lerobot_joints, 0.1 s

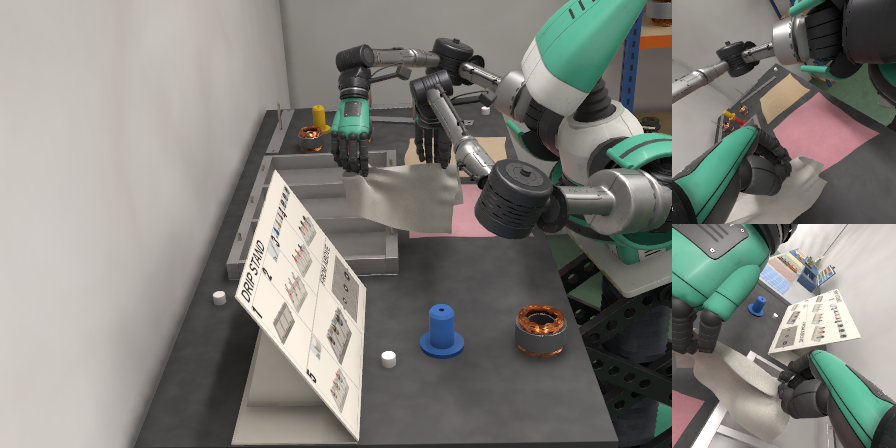R joints 127 61 -92 102 123 -72 -31, 513 -167 181, -1 2 -100, 30 95 2, 0, tips 18 54 118, 22 62 126, 4 51 123, -12 51 122, -28 53 109. L joints 119 20 -78 105 120 -68 -21, 355 -120 183, 0 0 -100, 31 95 0, 0, tips 17 -50 120, 21 -61 126, 4 -50 123, -13 -51 122, -28 -53 109. Torso joints 142. Base. Camera 755 1330 845, -10 -88 -46, -99 16 -7
{"right_j1.pos": 127.2, "right_j2.pos": 61.3, "right_j3.pos": -92.4, "right_j4.pos": 101.8, "right_j5.pos": 123.4, "right_j6.pos": -71.5, "right_j7.pos": -30.8, "right_grip.pos": 0, "right_thumb_x.pos": 17.5, "right_thumb_y.pos": 53.7, "right_thumb_z.pos": 118.5, "right_index_x.pos": 22.4, "right_index_y.pos": 62.3, "right_index_z.pos": 126.5, "right_middle_x.pos": 3.9, "right_middle_y.pos": 51.1, "right_middle_z.pos": 122.8, "right_ring_x.pos": -12.3, "right_ring_y.pos": 50.9, "right_ring_z.pos": 121.7, "right_little_x.pos": -27.7, "right_little_y.pos": 52.9, "right_little_z.pos": 109.3, "left_j1.pos": 119.0, "left_j2.pos": 20.2, "left_j3.pos": -77.9, "left_j4.pos": 105.0, "left_j5.pos": 119.9, "left_j6.pos": -67.6, "left_j7.pos": -21.2, "left_grip.pos": 0, "left_thumb_x.pos": 17.5, "left_thumb_y.pos": -50.2, "left_thumb_z.pos": 120.2, "left_index_x.pos": 20.9, "left_index_y.pos": -60.5, "left_index_z.pos": 125.9, "left_middle_x.pos": 4.0, "left_middle_y.pos": -50.3, "left_middle_z.pos": 122.7, "left_ring_x.pos": -12.6, "left_ring_y.pos": -51.0, "left_ring_z.pos": 122.1, "left_little_x.pos": -27.8, "left_little_y.pos": -52.7, "left_little_z.pos": 109.4, "t1.pos": 141.9, "forward.pos": 0.0, "left.pos": 0.0, "turn_left.pos": 0.0}

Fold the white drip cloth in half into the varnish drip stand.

{"right_j1.pos": 127.5, "right_j2.pos": 61.1, "right_j3.pos": -92.4, "right_j4.pos": 102.2, "right_j5.pos": 123.2, "right_j6.pos": -71.4, "right_j7.pos": -30.2, "right_grip.pos": 0, "right_thumb_x.pos": 20.8, "right_thumb_y.pos": 79.6, "right_thumb_z.pos": 100.3, "right_index_x.pos": 19.6, "right_index_y.pos": 32.4, "right_index_z.pos": 113.0, "right_middle_x.pos": 4.8, "right_middle_y.pos": 44.1, "right_middle_z.pos": 119.3, "right_ring_x.pos": -12.3, "right_ring_y.pos": 50.8, "right_ring_z.pos": 121.7, "right_little_x.pos": -27.6, "right_little_y.pos": 52.9, "right_little_z.pos": 109.4, "left_j1.pos": 118.9, "left_j2.pos": 20.9, "left_j3.pos": -77.7, "left_j4.pos": 105.8, "left_j5.pos": 119.9, "left_j6.pos": -67.5, "left_j7.pos": -21.1, "left_grip.pos": 0, "left_thumb_x.pos": 21.5, "left_thumb_y.pos": -80.9, "left_thumb_z.pos": 99.0, "left_index_x.pos": 19.6, "left_index_y.pos": -32.0, "left_index_z.pos": 112.7, "left_middle_x.pos": 4.7, "left_middle_y.pos": -43.3, "left_middle_z.pos": 118.7, "left_ring_x.pos": -12.6, "left_ring_y.pos": -51.5, "left_ring_z.pos": 122.0, "left_little_x.pos": -27.7, "left_little_y.pos": -52.7, "left_little_z.pos": 109.4, "t1.pos": 142.1, "forward.pos": 12.8, "left.pos": -17.1, "turn_left.pos": -0.7}
